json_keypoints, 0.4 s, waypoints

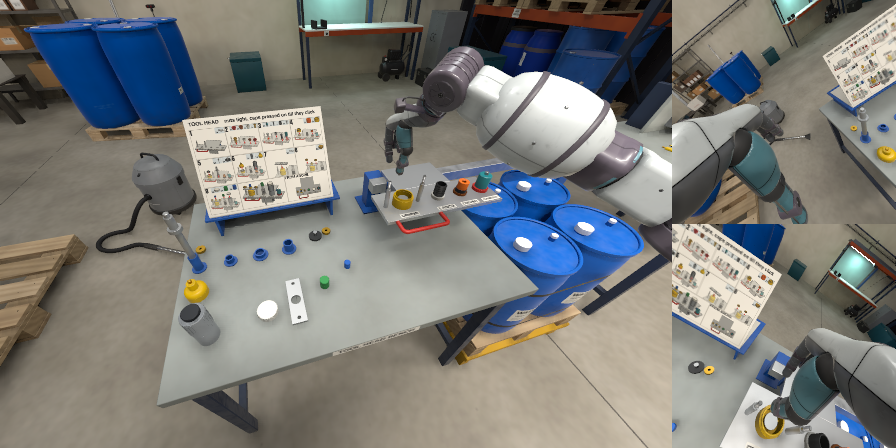R 774 -327 293, -3 2 -100, 100 1 -3, 25, tips 22 26 153, 22 90 155, 9 53 90. L 634 544 434, 1 0 -100, -100 -1 -1, 119, tips 21 14 152, 30 -130 154, 6 -130 154. Base. Head -14 44. Camera 217 -20 647, 70 -18 -69, -24 -97 0
{"right": {"points": [777.9, -329.3, 412.7, 751.5, -326.9, 293.5, 796.5, -326.4, 292.1], "thumb": [21.5, 26.1, 153.3], "index": [22.1, 89.8, 154.7], "middle": [8.8, 53.1, 90.4]}, "left": {"points": [633.8, 543.8, 554.4, 565.0, 543.3, 433.9, 704.0, 544.2, 434.8], "thumb": [21.4, 13.5, 151.9], "index": [29.9, -129.6, 153.6], "middle": [5.8, -130.1, 154.5]}, "base": [0.0, 0.0, 0.000], "head": [-0.246, 0.766]}

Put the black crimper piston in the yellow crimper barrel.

{"right": {"points": [817.1, -228.8, 365.2, 789.9, -226.1, 245.8, 838.9, -228.3, 244.7], "thumb": [21.1, 23.5, 153.0], "index": [21.9, 92.1, 154.5], "middle": [8.8, 54.0, 92.4]}, "left": {"points": [634.7, 544.4, 553.5, 566.0, 543.7, 433.1, 705.0, 544.5, 433.9]}, "base": [0.1, 0.0, 0.000]}
